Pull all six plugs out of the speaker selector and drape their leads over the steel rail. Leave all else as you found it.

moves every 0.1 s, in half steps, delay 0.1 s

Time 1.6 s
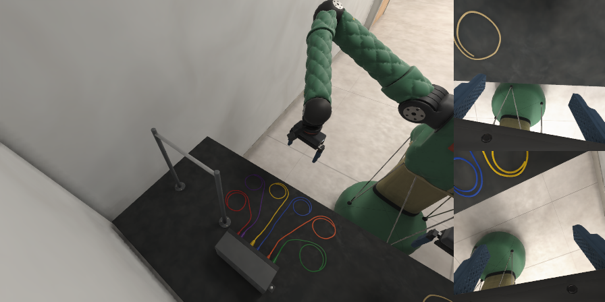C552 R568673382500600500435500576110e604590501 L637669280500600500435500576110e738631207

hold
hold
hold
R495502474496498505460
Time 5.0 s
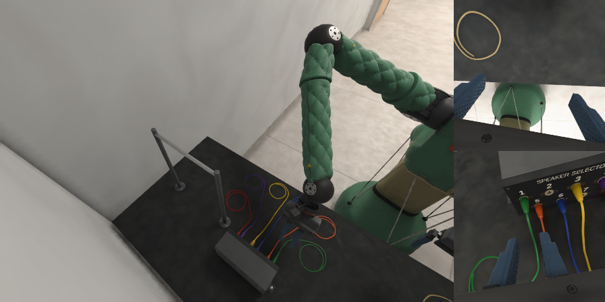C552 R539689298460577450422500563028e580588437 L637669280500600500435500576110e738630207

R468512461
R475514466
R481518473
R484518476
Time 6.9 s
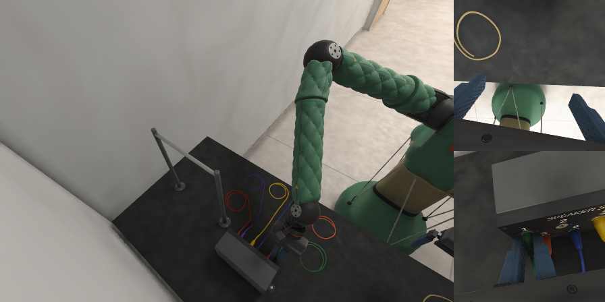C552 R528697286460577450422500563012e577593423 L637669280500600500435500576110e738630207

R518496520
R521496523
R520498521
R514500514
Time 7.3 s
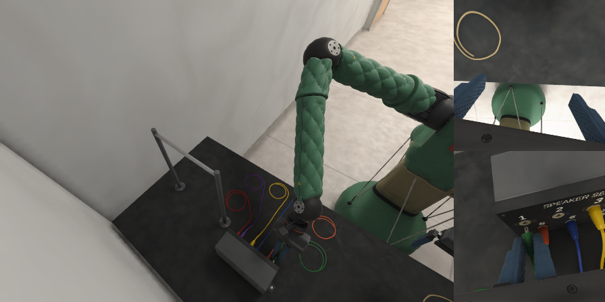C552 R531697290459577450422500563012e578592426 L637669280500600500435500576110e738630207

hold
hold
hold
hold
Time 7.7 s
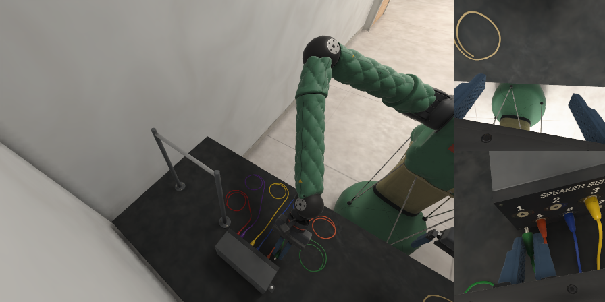C552 R532697291460577450422500563012e578592428 L637669280500600500435500576110e738630207

hold
R504494501
hold
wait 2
R507468505497500503500
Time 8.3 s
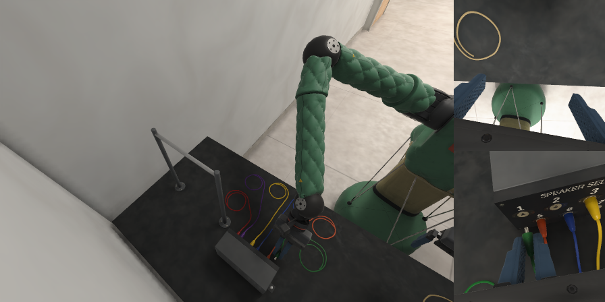C552 R532697291460577450422500563012e578592428 L637669280500600500435500576110e738630207

R510436508493500506500
R516404515490500509500
R517388517487500510500
R518382520487500512500
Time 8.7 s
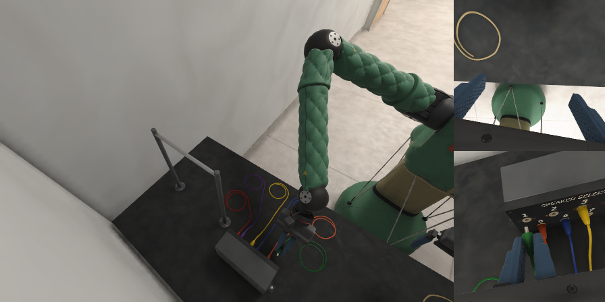C552 R534686293457573447422500563012e580588435 L637669280500600500435500576110e738630207

R516378519487500512500e516484552
R517378517485500511500e517486550
R514376519485500511500e518484546
R512372518484500513500
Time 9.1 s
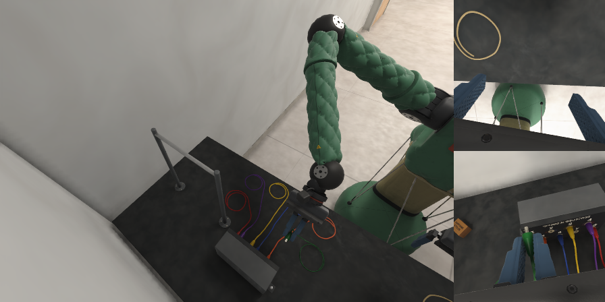C552 R537661297451563440422500563012e585583448 L637669280500600500435500576110e738631207

R508374518487500512500
R504374517487500512500
R498374516485500511500
R493374517485500511500
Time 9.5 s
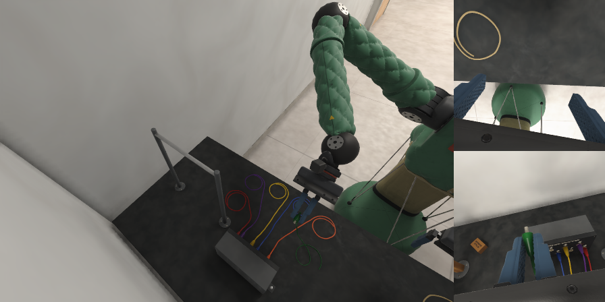C552 R538635301446552434422500563012e590579459 L637669280500600500435500576110e738631207

R489372517487500512500e513490520
R485374516487500512500
R480378513487500510500
R475374514487500510500
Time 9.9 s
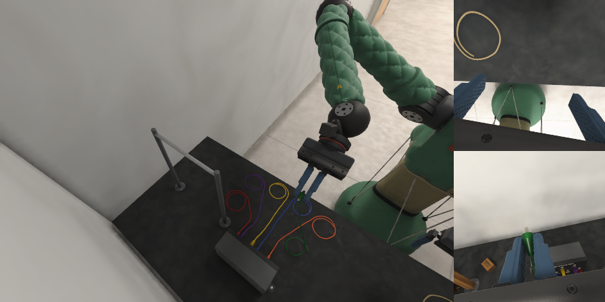C552 R535610305443541429422500563012e595576467 L637669280500600500435500576110e738630207

R472374515487500510500
R469376513487500512500
R467378513487500512500e504490489
R465378512487500510500e502490484
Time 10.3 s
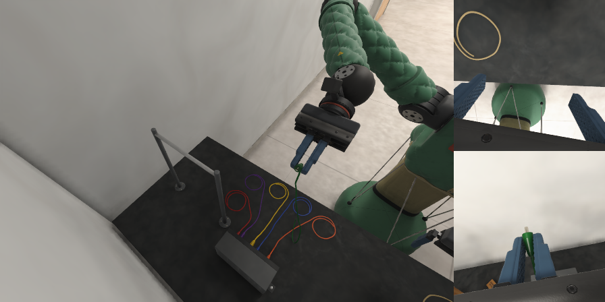C552 R529585307440530426422500563012e599572470 L637669280500600500435500576110e738631207

R463380511487500510500e500490478
R455384504487502512500e494488465
R443390492487502512500
R427410473489502511500
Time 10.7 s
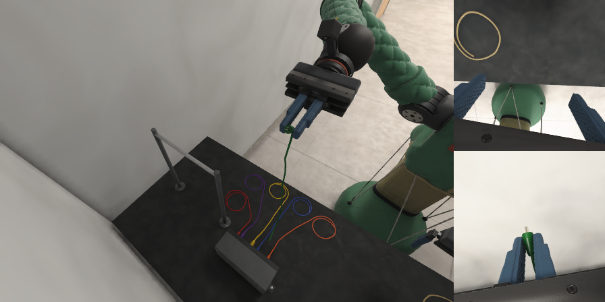C552 R520560309439519423422500563012e601569468 L637669280500600500435500576110e738631207

R414432457493502506500
R407454447494504504500
R401468445494504504500
R393480459494504504500
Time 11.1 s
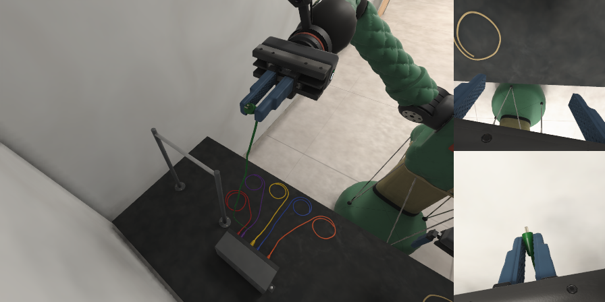C552 R502545302437512423423500564012e598567453 L637669280500600500435500576110e738631207

R388488483495504502500
R389500518494504500500
R397508547491502494500
R406512568492502493500
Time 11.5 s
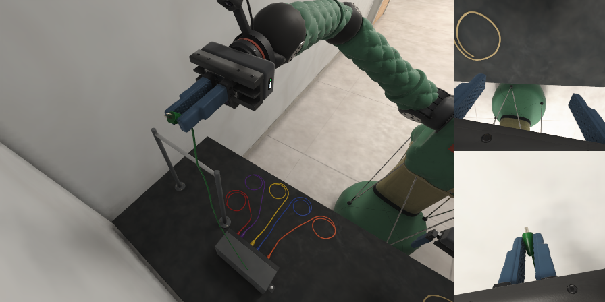C552 R479543298435509425424502565012e589574437 L637669280500600500435500576110e737630207

R410516578492502493500
R415516578494502493500
R416518576494502493500
R414516575494500493500
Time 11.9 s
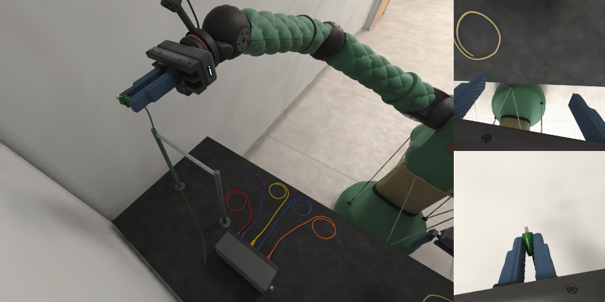C552 R459547313435509425425509566012e581587437 L637669281500600500435500576110e738630207

R415516578493500495500
R418518581491502494500
R427518585492502493500
R453522595489504485500
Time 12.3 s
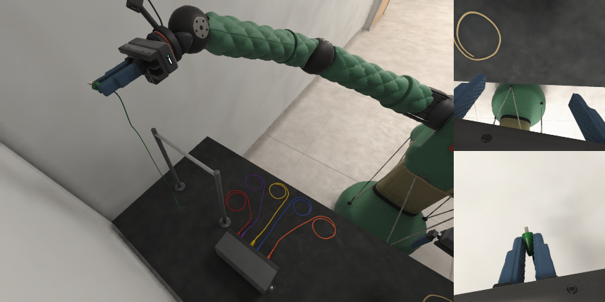C552 R440551329435509424426516565012e576597432 L637669280500600500435500576110e738630207

R488524599487504480500
R529520606484506476500e504514607
R558522597483504474500e519506630
R578524591481504473500
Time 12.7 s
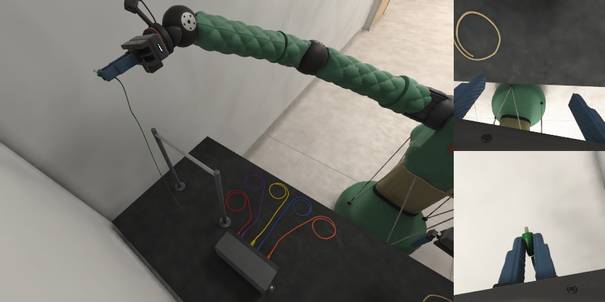C552 R435558349434510426431532565013e575601445 L637669280500600500435500576110e738630207

R581528584481502471500
R580534584482502469500
R579540583482502469500
R573550581480504468500
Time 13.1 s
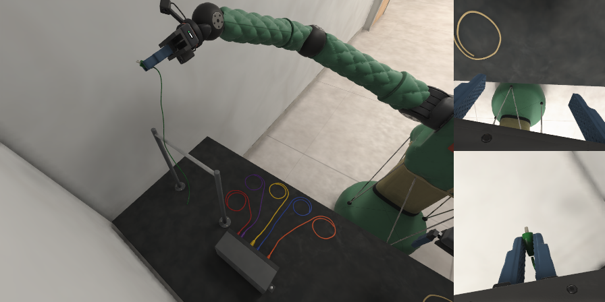C552 R450564368434513426442554561013e584603477 L637669280500600500435500576110e738631206

R569562575479504466500
R558572564481506467500
R547580554482508465500
R534582538484510464500
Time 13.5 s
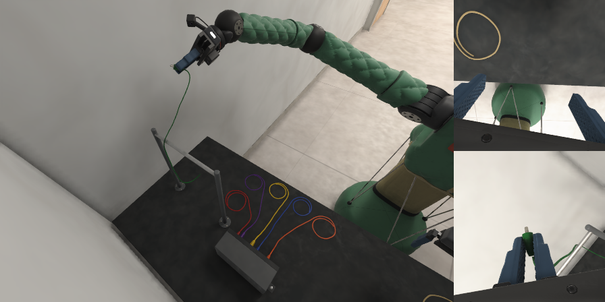C552 R463578384435517426459574553013e592612499 L637669280500600500435500576110e738631207

R527586528486510464500
R520592519488512465500
R513602516487512462500e502536516
R506608511487512462500
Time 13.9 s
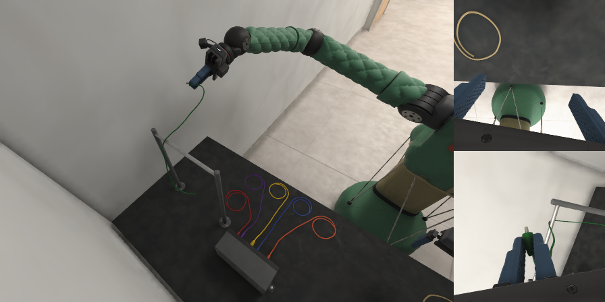C552 R468597391434526429484587546013e596621509 L637669280500600500435500576110e738631206

R504614506486512464500
R502612501486512464500
R501606496486512464500
R499596493486512464500
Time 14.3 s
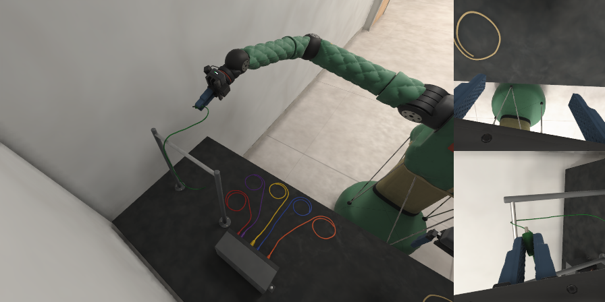C552 R468621392436536432512592537013e597628512 L637669280500600500435500576110e738631207

R496592490486512464500
R491592484488512465500e478492470
R487588480489512468500e473490461
R481594471492512471500
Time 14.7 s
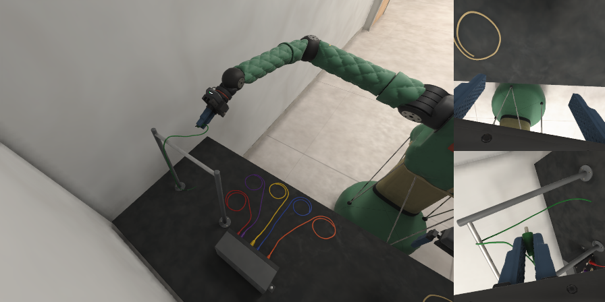C552 R467641390441545433538589526013e595629510 L637669280500600500435500576110e738631206

R476600462494514476500
R469604453496514477500
R466596450498514478500
R462592444497514475500
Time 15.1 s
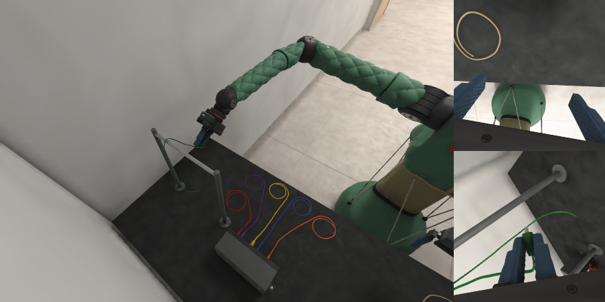C552 R461663382444553436557581517013e589625500 L637669280500600500435500576110e738631207

R463582442496514477500
R469566449497512481500
R479546461499508487500e466498419
R489520478499504493500e476500443
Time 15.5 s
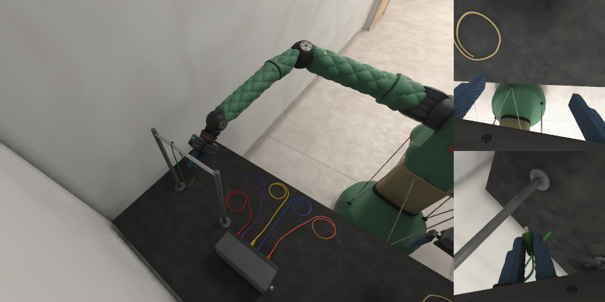C552 R452681371448560440571570509013e580622482 L637669280500600500435500576110e738631207

hold
R504496501
hold
hold
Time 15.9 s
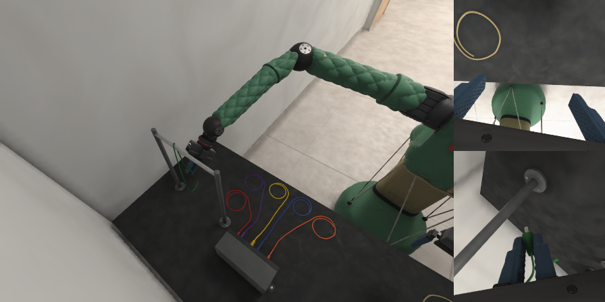C552 R451685368449562440573568507013e578620477 L637669280500600500435500576110e738631207

hold
hold
R504492501
hold
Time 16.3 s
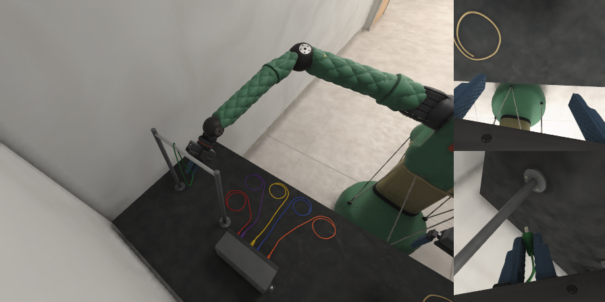C552 R450685368449562440573568508013e577620477 L637669280500600500435500576110e738631207

hold
R504494500
hold
hold
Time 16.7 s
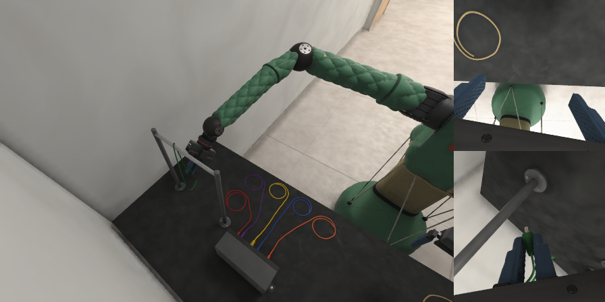C552 R450684368449562440573568508013e578620477 L637669280500600500435500576110e738631207

R504494500500500500516
hold
hold
hold
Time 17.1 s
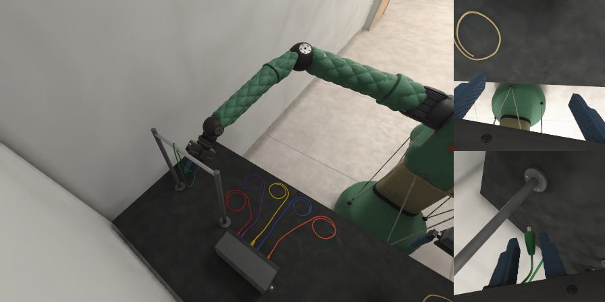C552 R450684368449562440573568508029e578620477 L637669280500600500435500576110e738631207

R509490506502498501500
R520476519507494505500
R539460531509490510500
R566448529510484513500
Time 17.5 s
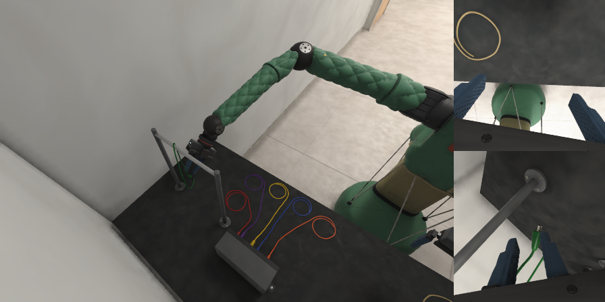C552 R452683370449562440572569510029e579620479 L637669280500600500435500576110e738631207

R581454513515478517500
R580474483523468522500
R578496456528462526500
R580510435530460527500
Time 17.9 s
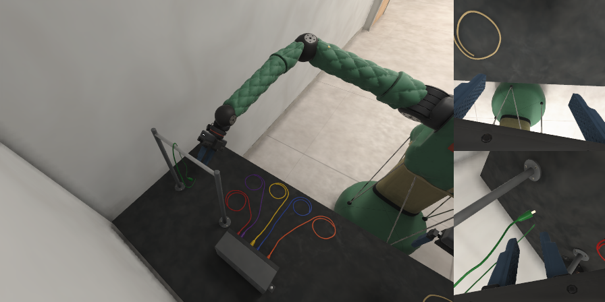C552 R466675372451562439560575528029e585617490 L637669281500600500435500576110e738631206

R585514429526464526500
R589512424524464525500
R587512427524466525500
R588512425524464525500
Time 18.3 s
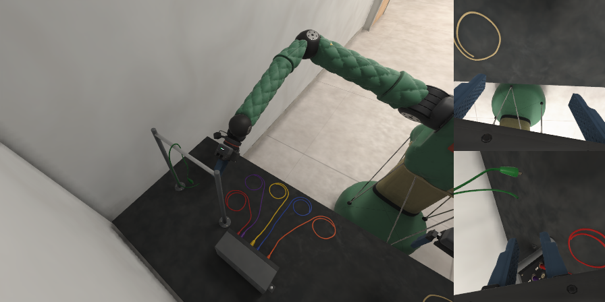C552 R482679358455566439534575556029e585612488 L637669280500600500435500576110e738631207

R586514427524466525500
R586516425524466525500
R586514427524466525500
R586514427524466525500e486468432
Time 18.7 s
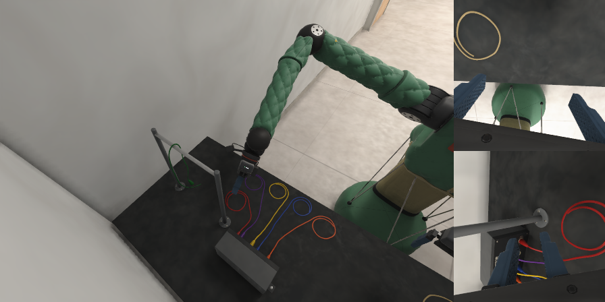C552 R499682342457568441504567574029e584603479 L637669280500600500435500576110e738631207

R588514425524466525500e487466424
R585514428525466523500
R586514427525464523500
R585514428524466525500
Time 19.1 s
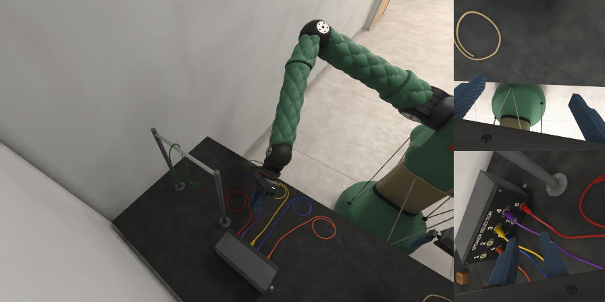C552 R517686327459571443474551582029e583594466 L637669280500600500435500576110e738631207

R580516429524464525500
R565516429527462528500e491476399
R543522431529460529500e481502408
R514532428527462528500e469534410
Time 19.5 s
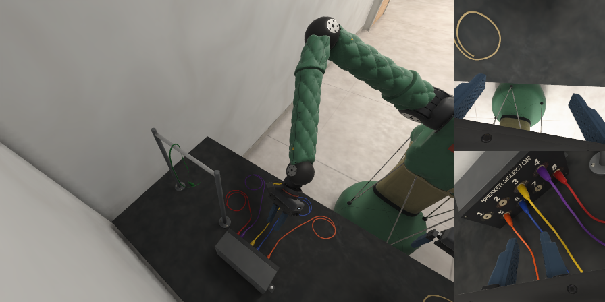C552 R532690312460574446446528579029e583587449 L637669280500600500435500576110e738631207

R491536432523466524500e471536406
R480530449519474518500e481526419
R483514467512482513500e485522446
Re488522471
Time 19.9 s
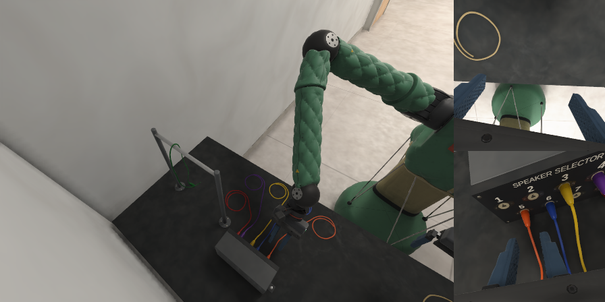C552 R531697298460577450425504566029e579591434 L637669280500600500435500576110e737630207

R501496498501498503500
R504496501
hold
hold
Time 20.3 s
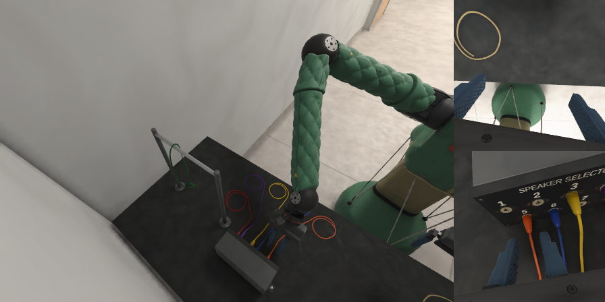C552 R530698297460577450422500563029e578593432 L637669281500600500435500576110e738630207

hold
R502500501
hold
hold
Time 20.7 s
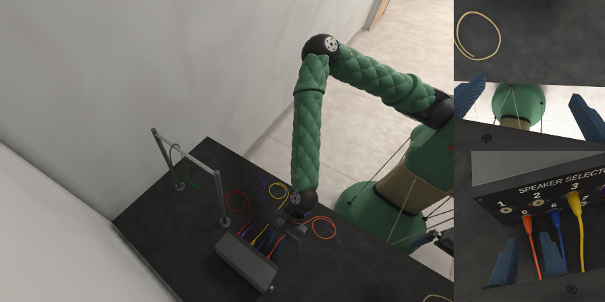C552 R530698297460577450422500563029e578593432 L637669280500600500435500576110e738630207

hold
R494508489
R484522476
R480530470
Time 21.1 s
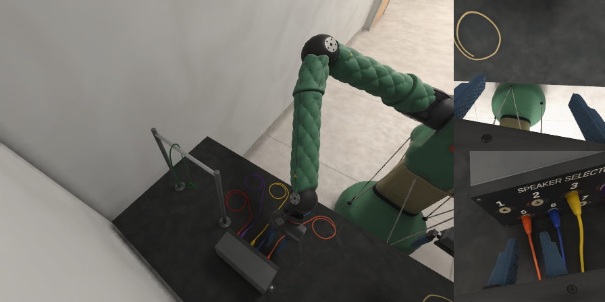C552 R529699296460577450422500563029e577593431 L637669280500600500435500576110e738630207

R481526473
R486516481
R494508489
R498502495
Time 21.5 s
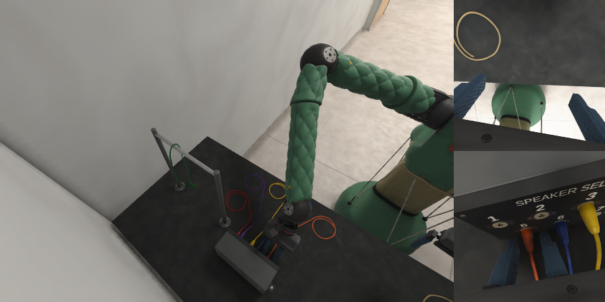C552 R525705290460577450422500563029e576597424 L637669280500600500435500576110e738630207

hold
hold
R503498499500500500471
hold
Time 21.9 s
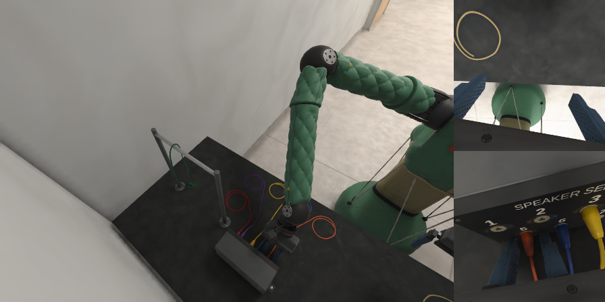C552 R524706290460577450422500563029e575598423 L637669280500600500435500576110e738630207

hold
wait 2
R505496504
R507496509
R513496516
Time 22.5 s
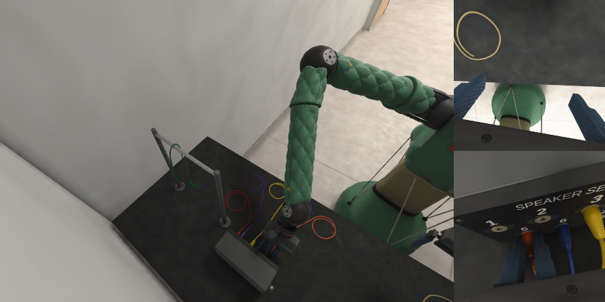C552 R524706290460577450422500563013e575598423 L637669280500600500435500576110e738630207

R517496522
R520496525
R520496521
R514498512
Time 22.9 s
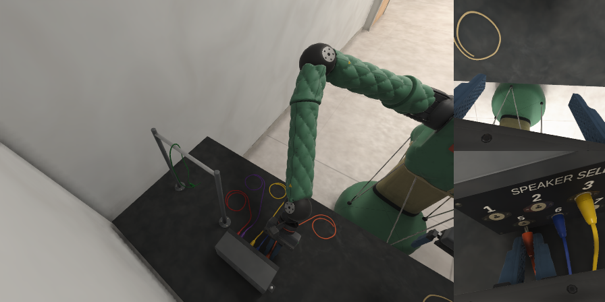C552 R526706293460577450422500563013e575597427 L637669280500600500435500576110e738630207

hold
hold
hold
R507468505497500503500
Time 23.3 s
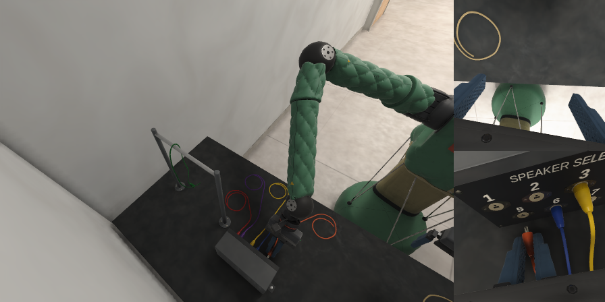C552 R528706295460577450422500563013e576597428 L637669280500600500435500576110e738630207

R509438510493500506500
R514404514490500509500
R516388515489500511500
R517376516487500510500
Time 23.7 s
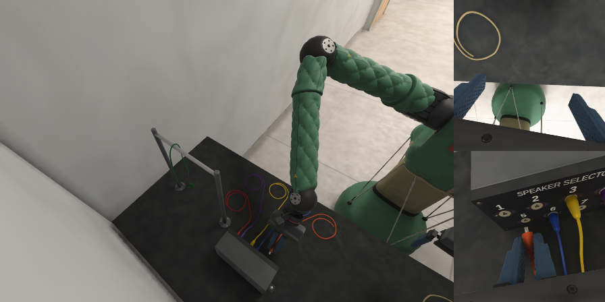C552 R529696296457573447422500563013e577594435 L637669280500600500435500576110e738630207

R517378516487500510500
R515376517487500510500
R515376517487500510500
R513376516487500510500e520482542
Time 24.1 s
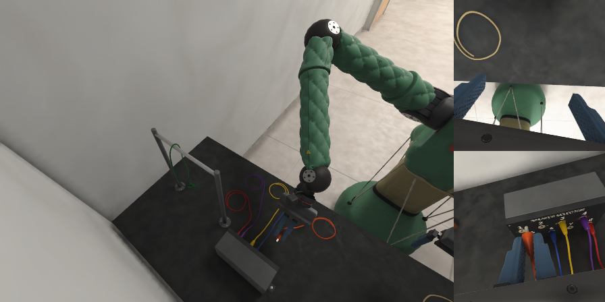C552 R532670300452565441422500563013e583586448 L637669280500600500435500576110e738630207

R511374515487500510500
R509372516487500512500
R507372516487500512500
R501376513487500510500
